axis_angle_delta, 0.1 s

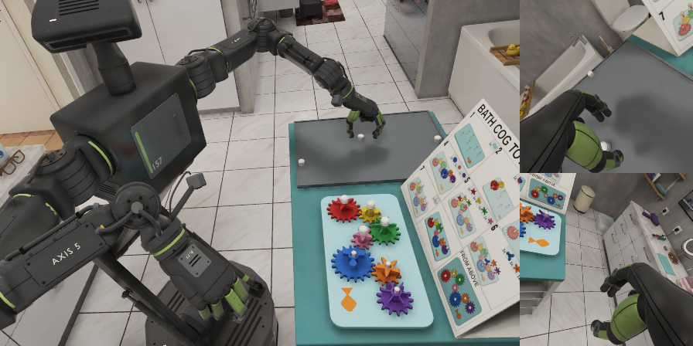R 411 -266 182, -1 0 -100, 99 -13 -1, 45, tips 15 17 124, 24 76 125, 7 77 125, -10 40 66, -22 39 59. L 450 447 57, 0 0 -100, -93 -38 0, 55, tips 15 -12 125, 24 -82 125, 6 -82 125, -10 -40 66, -21 -39 59. Base. Camera 685 -500 738, -43 64 -64, 88 46 -12

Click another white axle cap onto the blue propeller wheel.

right position: 0.0 0.0 0.0; gripper: 4.5; thumb: 0.0 -0.1 -0.1; index: 0.0 0.0 0.0; middle: 0.0 0.1 0.0; ring: 0.0 0.0 0.0; little: 0.0 0.0 0.0
left position: -1.4 2.9 -0.8; rotation: -0.01 0.01 1.00 4.5; gripper: 5.4; thumb: 0.0 0.0 0.0; index: 0.0 0.0 0.0; middle: 0.0 0.0 0.0; ring: 0.0 0.0 0.0; little: 0.0 0.0 0.0
base: 0.0 0.0 0.0
